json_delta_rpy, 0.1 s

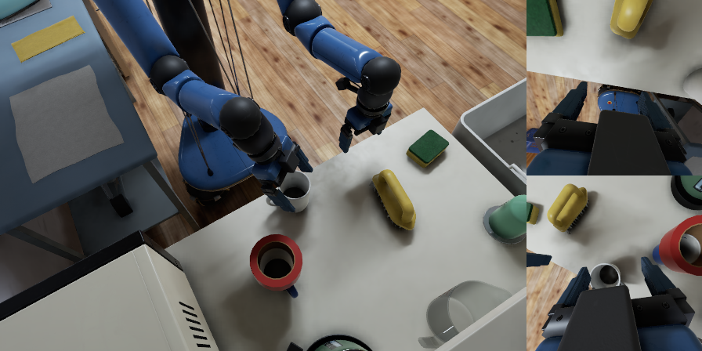R 711 -44 164, 41 29 -87, 58 -81 1, 94. L 648 190 91, 0 0 -100, 0 -100 0, 94. Camera 982 -225 859, -43 17 -89, 49 87 -7

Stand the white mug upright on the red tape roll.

{"right": {"position": {"x": -8.5, "y": 6.0, "z": -9.3}, "rotation": {"roll": 0.3, "pitch": 0.0, "yaw": 2.6}}}
